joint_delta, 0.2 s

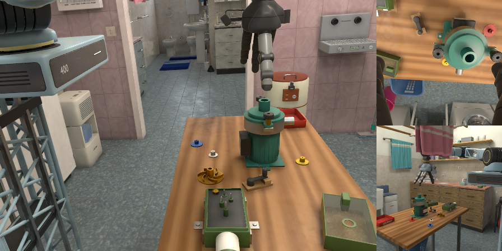R joints 45 79 90 118 -80 85 -18, 616 111 300, -1 0 -100, 0 100 0, 152, tips 0 -93 176, 30 123 158, 0 90 178, -30 123 158. Torso joints 678. Base. Camera 486 -658 488, -8 92 -39, 100 6 -7

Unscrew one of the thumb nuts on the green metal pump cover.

R476514477494477486516500t500500500i500502499m500500500r500502499 B500500500
